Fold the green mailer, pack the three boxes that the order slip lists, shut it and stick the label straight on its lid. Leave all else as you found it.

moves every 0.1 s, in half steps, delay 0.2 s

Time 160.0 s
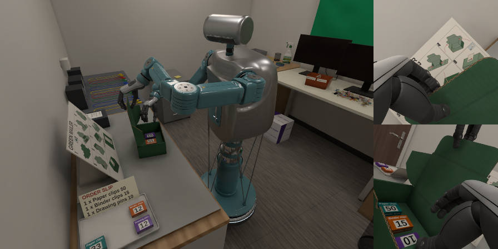C532 R445647493501586449445458428049t517516624i521580626m504580625e502641584 L428608460483598496591517537013t515467625i521439625m504440626e495575408

Rt495491500 Lt500495500i500505500m500506500
Rt495490500 Lt500495500i500506500m500506500
Lt500498500i500506500m500501500
Rt494490500 Lt501490496i500506497m501504497
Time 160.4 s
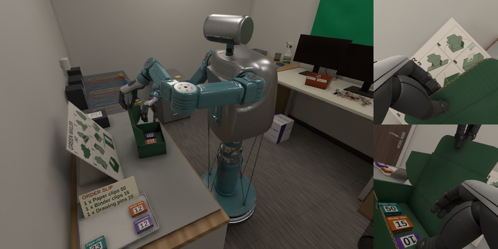C532 R445647493501586449445458428049t516516624i521580626m504580625e502641584 L428608460483598496591518537002t515463625i521445626m504446626e495575408

Rt494489500 Lt502480491i499511494m501508495
Lt503472486i498515491m501511494
Lt503474488
Rt494488500
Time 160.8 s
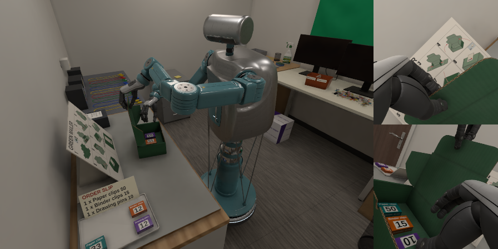C532 R445647493501586449445458428050t516515624i521580626m504580625e502641584 L428609460483598496591517537000t515460623i520448624m504446625e495575408

hold
Rt493488499 L497498499
Rt493487499 L496496497
hold
L497498499500500500500
hold
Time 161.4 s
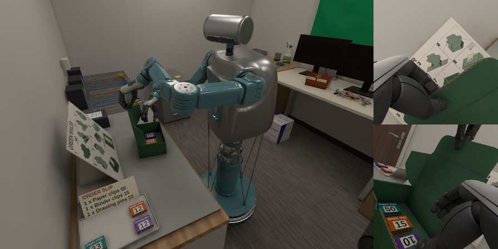C532 R445647492501586449445458428051t515514624i521580626m504580625e502641584 L428608460483598496591517537000t515460624i519448624m504446625e495575408

hold
L509500500494500515500
Rt494487500 L520500503492498530500
L523500503490498535500
R502518499 L521502504490498535500
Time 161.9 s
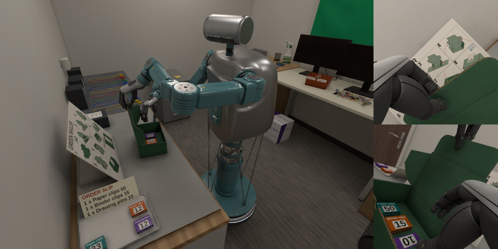C532 R445647492501586449445458428051t515514624i521580626m504580625e502641584 L429608460476597493590525536000t515460624i519448624m504446625e496576406

Rt494487499 L519504505492498534500
L518504504492498534500
L514506504490498535500e497508504
L511508503490500535500m500512494
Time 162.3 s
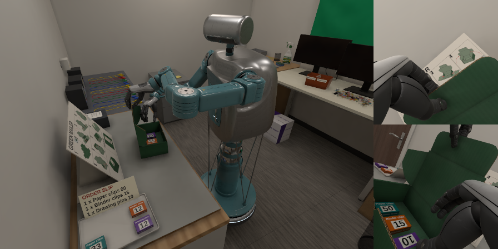C532 R445647492501586449445458428051t515514624i521580626m504580625e502641584 L433608461452587487580549535000t515460623i519447625m504446626e496579405

L506512503490500535500
Rt494486500 L500516500489500534500
L491522500491500533500
L486530499492500530500e494522517
